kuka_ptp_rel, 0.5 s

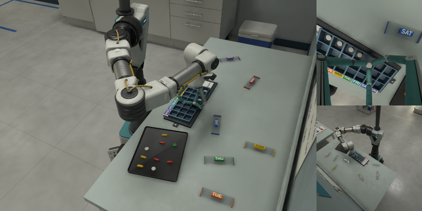R joints 90 63 -85 124 -92 91 -19, 397 -207 871, 0 1 -100, -17 -99 -1, 13, tips 0 -13 166, 12 6 168, -11 6 167. Torso joints 283. Base. Camera 588 -1121 1744, -28 68 -68, 95 32 -7

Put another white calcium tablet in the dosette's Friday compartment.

PTP_REL {A1 -0.72, A2 -0.42, A3 -0.60, A4 -0.09, A5 -1.32, A6 -0.24, A7 0.34}
GRIP(0.0)
